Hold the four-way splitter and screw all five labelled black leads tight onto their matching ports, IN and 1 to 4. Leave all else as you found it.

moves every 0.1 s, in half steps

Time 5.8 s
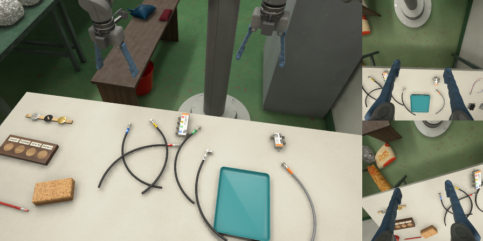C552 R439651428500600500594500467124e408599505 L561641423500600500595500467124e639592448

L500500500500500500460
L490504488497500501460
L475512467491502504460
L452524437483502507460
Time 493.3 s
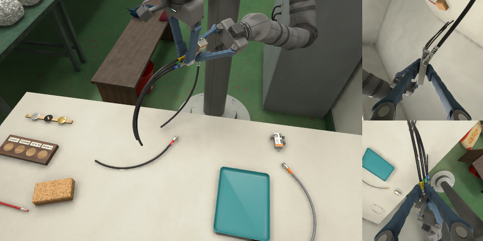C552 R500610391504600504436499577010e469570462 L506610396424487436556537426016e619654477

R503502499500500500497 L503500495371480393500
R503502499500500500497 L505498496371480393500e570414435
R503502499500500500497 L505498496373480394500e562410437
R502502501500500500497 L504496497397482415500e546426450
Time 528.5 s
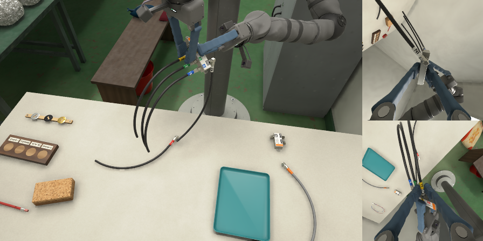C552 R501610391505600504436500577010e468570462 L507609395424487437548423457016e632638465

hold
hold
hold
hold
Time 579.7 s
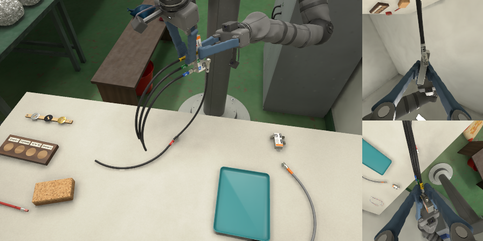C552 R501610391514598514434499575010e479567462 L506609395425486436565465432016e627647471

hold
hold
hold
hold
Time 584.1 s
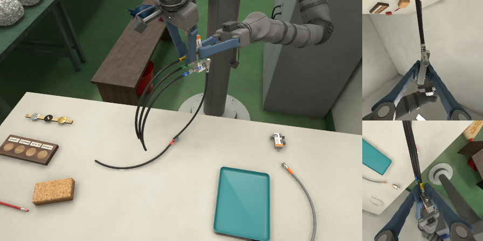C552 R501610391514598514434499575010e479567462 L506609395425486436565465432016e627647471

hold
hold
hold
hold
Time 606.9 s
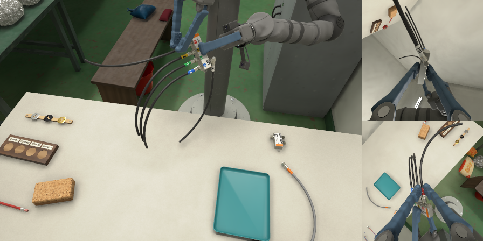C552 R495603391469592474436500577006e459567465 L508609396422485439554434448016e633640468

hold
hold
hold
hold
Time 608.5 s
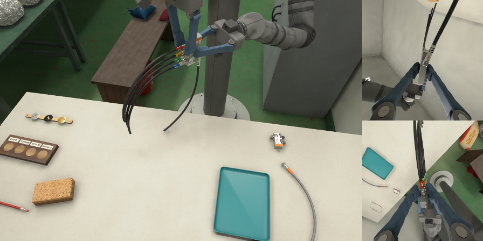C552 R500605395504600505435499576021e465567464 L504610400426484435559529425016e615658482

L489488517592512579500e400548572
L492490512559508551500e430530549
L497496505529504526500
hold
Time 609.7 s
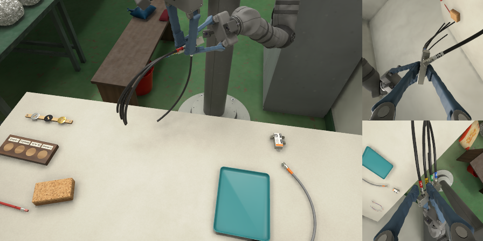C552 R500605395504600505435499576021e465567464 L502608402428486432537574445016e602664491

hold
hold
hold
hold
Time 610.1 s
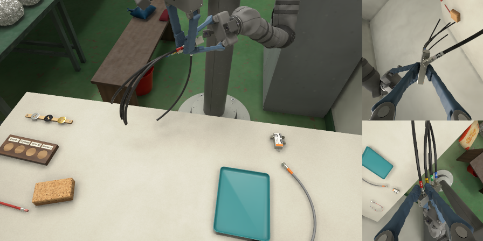C552 R500605395504600505435499576010e465567464 L502608402428486433537574444016e602664491

hold
hold
R500502500500500500497
R500502500500500500497 L501498498497500501500
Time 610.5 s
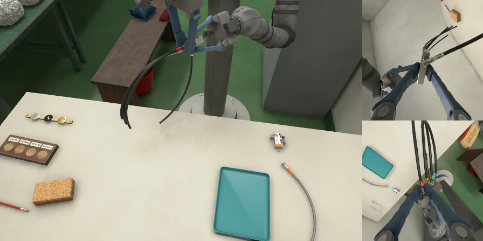C552 R500605395505600505435499576010e465567464 L502608402428485433537574444016e602664491

R499502502500500500497 L503502495473496479500
R499502502500500500497 L507506490436490449500
R499502502500500500497 L513508484404486421500
R502502501500500500497 L517506480385484405500
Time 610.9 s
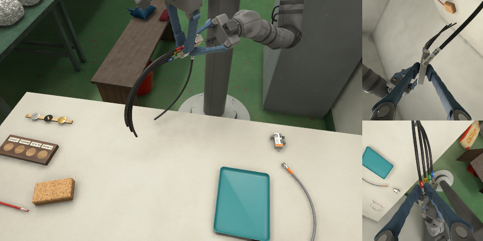C552 R500605395505600505435499576010e464567464 L503609401427484434551551431016e609662487

R502502501502500501497 L519502476380482397500
R502502501502500501497 L521496477376482395500
R502504501502500501497 L520490479376480395500
L520484479376482395500
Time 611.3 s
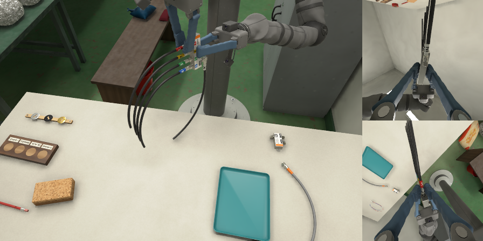C552 R500605395504600505435499576010e465567464 L506610398423484438564470429016e626649473

L516484486401484417500
L509488491436490449500
hold
L501496498488498494500
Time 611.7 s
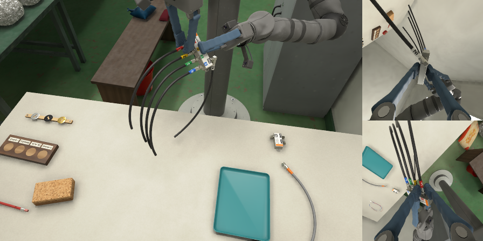C552 R500605395504600505435499576010e465567464 L508608396422486439548424456016e634637465

hold
R500502500500500500497
R500502500500500500497
hold
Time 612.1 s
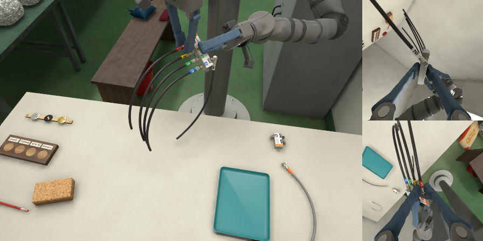C552 R500605395504600505435499576010e465567464 L508608396422486439547423457016e634637465

hold
hold
R502502501500500500511
hold
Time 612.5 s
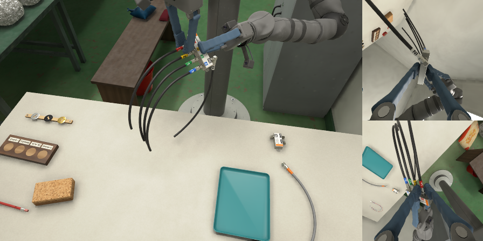C552 R500605395504600505435499576010e465567464 L508608396422486439547423457016e634637465

hold
hold
hold
hold
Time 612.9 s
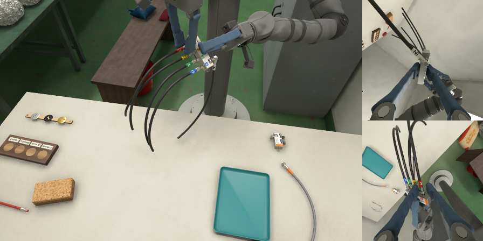C552 R500605395504600505435499576021e465567464 L508608395422486439547423457016e634637465

hold
hold
L496498503511504513500
R501504498 L491504509546508542500e473544526
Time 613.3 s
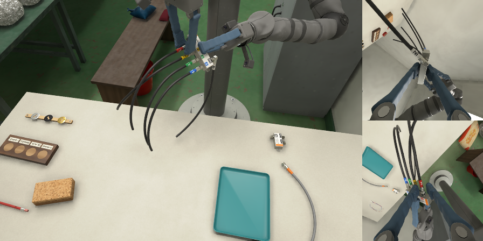C552 R500605395504600505435499576021e465567464 L508608396422486439548424456016e634637465

R499504497501500498500 L485508515581514574500
L481510519608516596500
L480510521621516605500
L482504522626518608500
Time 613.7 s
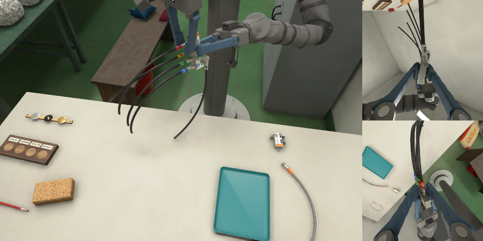C552 R500606395505600505435499576021e465567464 L505609398424483438564476427016e625650474

L481498524628518609500
L484490523628518609500
L485488521614516597500
L490488515580510568500
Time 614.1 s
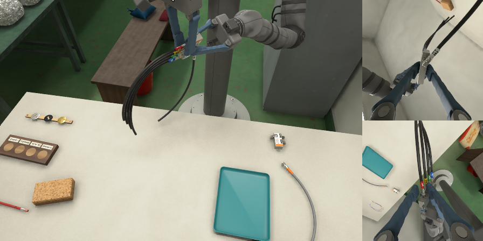C552 R500606395505600505435499576021e465567464 L503609401427485433547559435016e607662488

L495492509542506540500
hold
hold
hold
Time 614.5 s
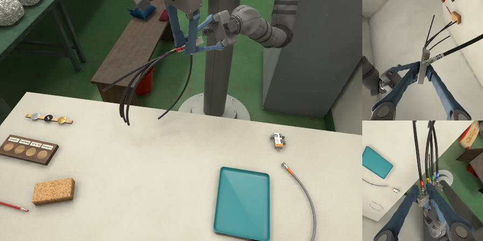C552 R500605395505600505435499576021e465567464 L502608402428486432535578447016e600665493

hold
hold
hold
hold
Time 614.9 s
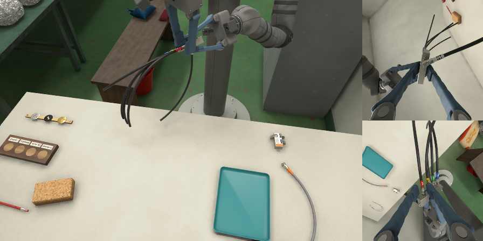C552 R500605395505600505435499576021e465567464 L502608403428486432534578447016e600665493

hold
hold
R500504500500500500486
hold
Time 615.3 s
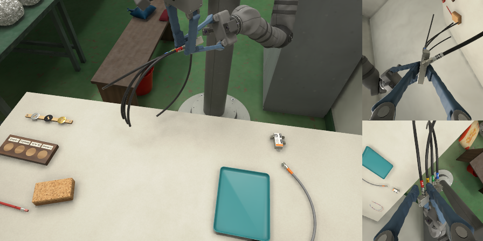C552 R500605395505600505435499576021e465567464 L502608403428486432534578447016e600665493

hold
hold
hold
hold
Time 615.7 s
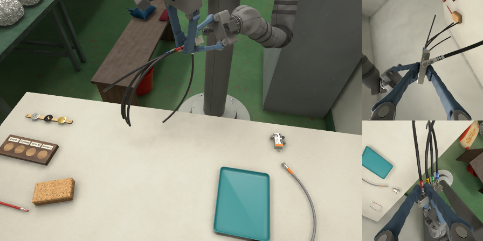C552 R500605395505600506435499576010e465567464 L502608402428485432534578447016e600665493

hold
R500502500500500500497
R500502500500500500497 L501500498486498488500
R500502500500500500497 L504506493451494459500e562478458
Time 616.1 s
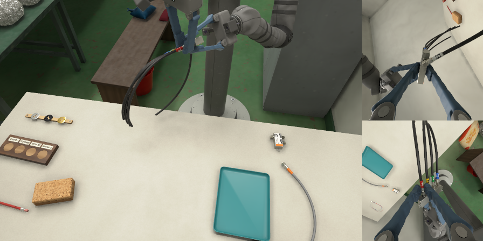C552 R500605395505600506435499576010e465567464 L502608402428485432535577446016e600665493

R502502501 L510510485415488429500e601458431
R502502501500500500497 L515512479389484406500
R502502501500500500497 L519508476376482395500
R502502501500500500497 L521502477374482392500
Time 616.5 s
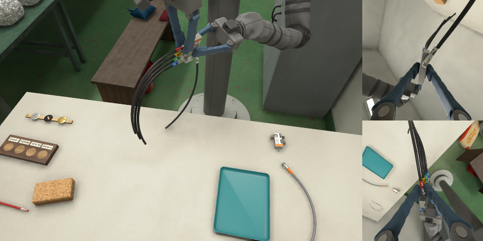C552 R499605395505600505435499576010e465567464 L504610400426483435561524424016e616658482

R502502501500500500497 L522494475372480391500
R502502501500500500497 L523488478372480391500
L519484481385482405500
L514486487419488434500
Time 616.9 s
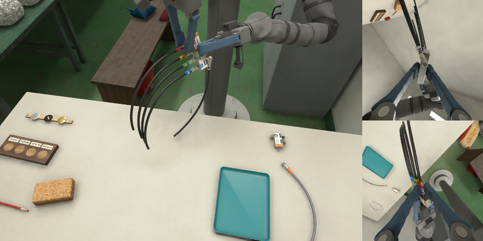C552 R499605395505600505435499576010e464567464 L507609397422485439557441443016e631642468

hold
R500502500500500500497
R500502500500500500497
R500502500500500500497
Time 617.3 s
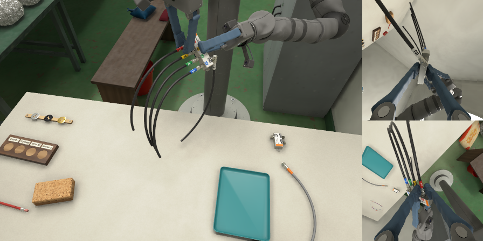C552 R500605395505600505435499576010e464567464 L508608396421486440547423457016e635636465

R500502500500500500497
R500502500500500500497
R500502500502500501497
hold
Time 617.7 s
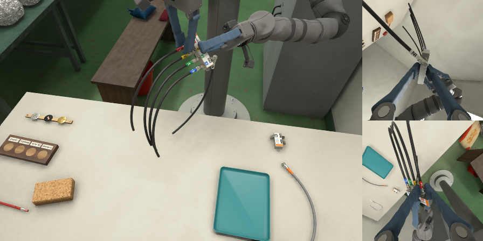C552 R500606395505600505435500576010e464567464 L508608396421486440547423457016e635636465

R500502500502500501497
R499502502500500500497
R499502502500500500497 L500498500
hold
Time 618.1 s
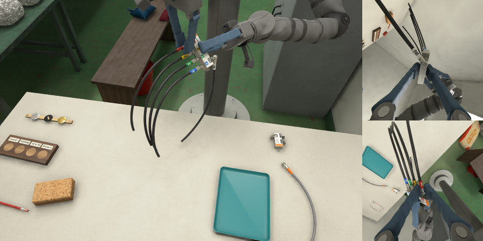C552 R500605395505600505435499576010e464567464 L508608396421486440547423457016e635636465

hold
hold
hold
hold
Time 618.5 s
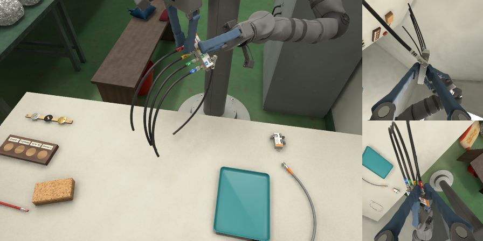C552 R500606395505600505435499576010e464567464 L508608396421486440547423457016e635636465

hold
hold
hold
hold
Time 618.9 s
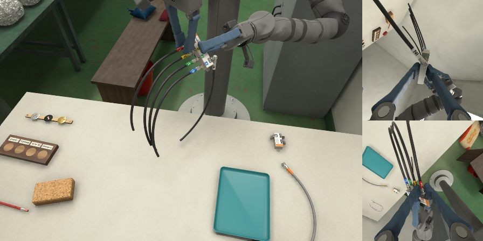C552 R500606395505600505435499576010e464567464 L508608396421486440547423457016e635636465

hold
hold
hold
hold
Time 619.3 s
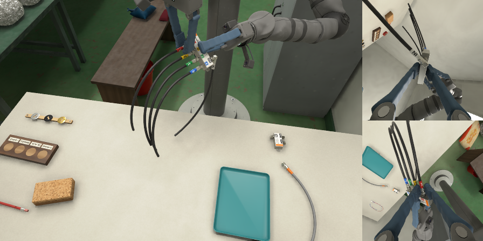C552 R500606395505600505435499576010e464567464 L508608396421486440547423457016e635636465

hold
R500500500500500500511
hold
hold
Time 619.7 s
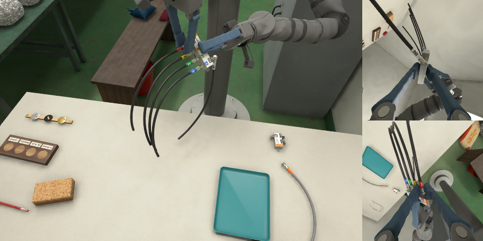C552 R500606395505600505435500576010e464567464 L508608396421486440547423457016e635636465

hold
hold
hold
hold
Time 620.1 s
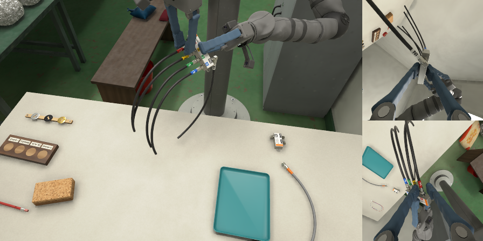C552 R499605395505600505435500576021e464567464 L508608395422486439547423457016e635636465

hold
L495498504514504516500
L491504509550508546500
L485508515585512575500
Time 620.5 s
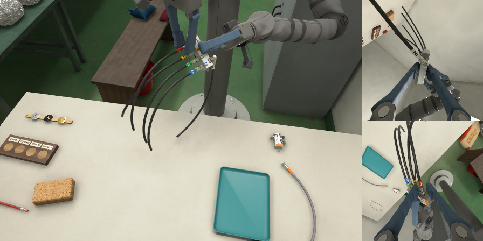C552 R499605395505600505435500576021e464567464 L508608396422485439551429451016e633638466

L481510519610516597500
L482510522621516605500e406606586
L481504524626518608500e394598592
L481496524628518609500e384588593
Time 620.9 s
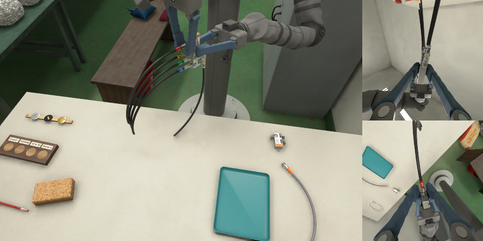C552 R500606395505600505435499576021e464567464 L505609399425483436564500424016e621654477

L481490524628518609500e369578597
L485488519611516595500
L493490514576510566500
hold
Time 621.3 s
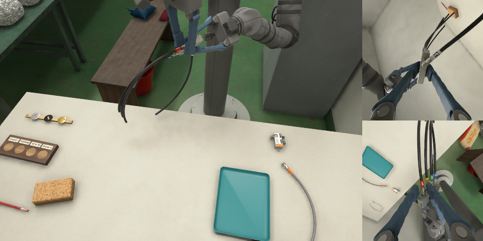C552 R500605395505600505435499576021e464567464 L502608402427486433539571442016e603664490

R500502500
hold
hold
hold
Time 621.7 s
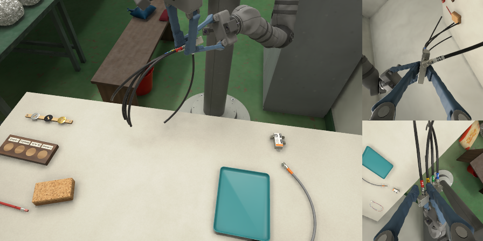C552 R500605395505600505435499576021e464567464 L502608403428486432535578447016e601665492

hold
R500502500500500500486
hold
hold
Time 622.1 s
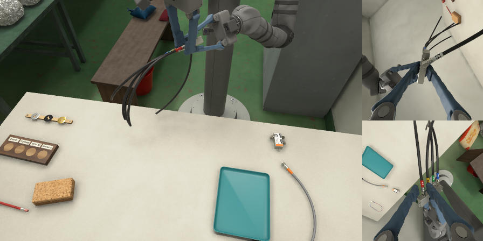C552 R500605395505600505435499576021e465567464 L502608403428486432535578447016e601665492

R500504500
hold
hold
R500502500500500500497
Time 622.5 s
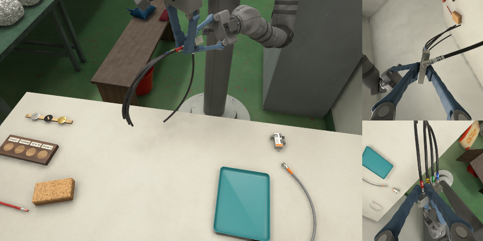C552 R500606395505600505435499576010e464567464 L502608403428486432534578447016e601665492

R500502500500500500497
R500500500500500500497 L498498499497500501500
R500500500500500500497 L502502496471496478500
L506508489435492446500
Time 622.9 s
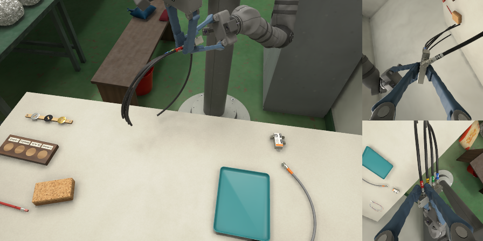C552 R499606395505600505435499576010e464567464 L502608403428485432536576445016e601665492

R502502501500500500497 L514512482403486418500
R503502499500500500497 L518510478384484402500
R502502501500500500497 L519506476377482394500
R502502501500500500497 L522498475374480392500
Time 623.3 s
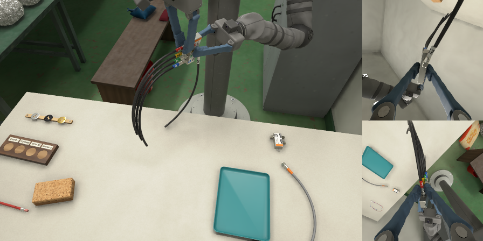C552 R500605395505600505435499576010e464567464 L504610400425483436562515423016e618657480

R502502501502500501497 L521492477372480391500
R502502501502500501497 L520486479373480394500
L518486482397484415500
L512488490434490445500
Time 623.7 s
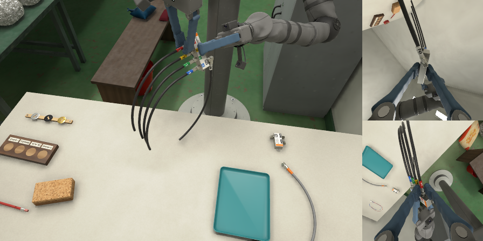C552 R500606395505600506435499576010e465567464 L507608396422485439554435446016e632641468

hold
R500500500500502500497 L502496496
R500500500500502500497
R500502500500502500497
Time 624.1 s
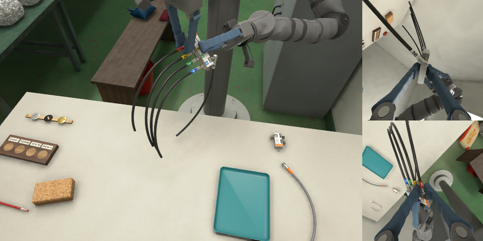C552 R500606395504600505435499576010e465567464 L508608396421486440547423457016e635637465

R500502500500500500497
R500502500500500500497
R500500500500500500497
hold
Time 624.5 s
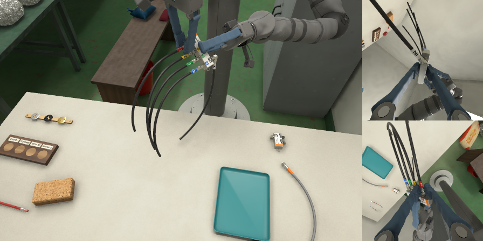C552 R500606395504600505435499576010e465567464 L508608396421486440547423457016e635637465

hold
R499500502500500500511
hold
hold
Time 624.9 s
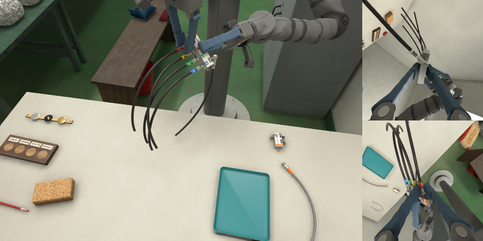C552 R500605395504600505435499576010e464567464 L508608396421486440547423457016e635637465

R500502500
hold
hold
hold
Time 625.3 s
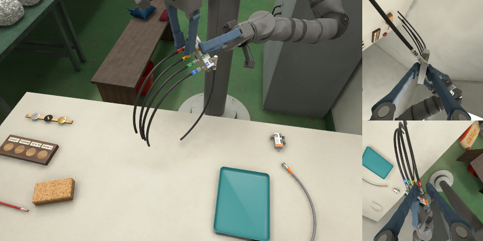C552 R500605395504600505435499576021e464567464 L508608395422486439547423457016e635637465

hold
L497498505510502512500e495508504
L491502509542508540500e473544526
L485508515578512572500e447580551
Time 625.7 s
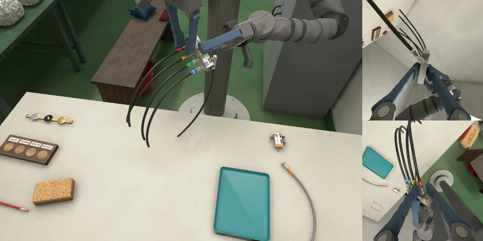C552 R500605395505600505435499576021e464567464 L508608396422486439550428453016e634638466

L481510519606516595500e421606574
L480510521621518605500e406612586
L482504522626518608500
L481498524628518609500
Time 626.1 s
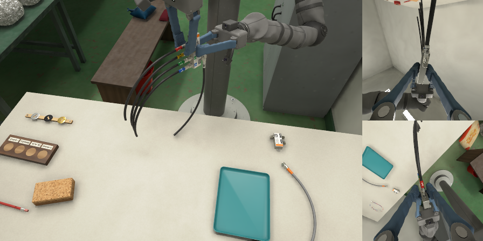C552 R500606395504600505435499576021e464567464 L505609399424483437564496424016e622653476

L484490523628518609500
L486488522615516600500
L491488513582510572500
L495492509
